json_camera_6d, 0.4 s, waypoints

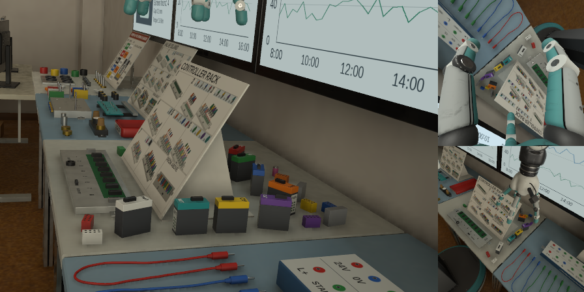R -55 -210 816, -9 97 23, -28 -25 93, 158, tips 0 -90 147, 85 -28 147, 53 73 147, -53 73 147, -85 -28 147. Base. Camera 1160, 9 -97 -24
{"arm": {"position": [-0.055, -0.210, 0.816], "rotation": [-0.955, -0.021, -0.295, -0.280, -0.252, 0.926], "gripper": 0.158, "thumb": [0.000, -0.090, 0.147], "index": [0.085, -0.028, 0.147], "middle": [0.053, 0.073, 0.147], "ring": [-0.053, 0.073, 0.147], "little": [-0.085, -0.028, 0.147]}, "base": [0.000, 0.000, 0.000]}

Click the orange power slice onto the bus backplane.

{"arm": {"position": [-0.054, -0.207, 0.810], "rotation": [-0.956, -0.020, -0.294, -0.279, -0.256, 0.926], "gripper": 0.158, "thumb": [0.000, -0.090, 0.147], "index": [0.085, -0.028, 0.147], "middle": [0.053, 0.073, 0.147], "ring": [-0.053, 0.073, 0.147], "little": [-0.085, -0.028, 0.147]}, "base": [0.000, 0.014, 0.034]}
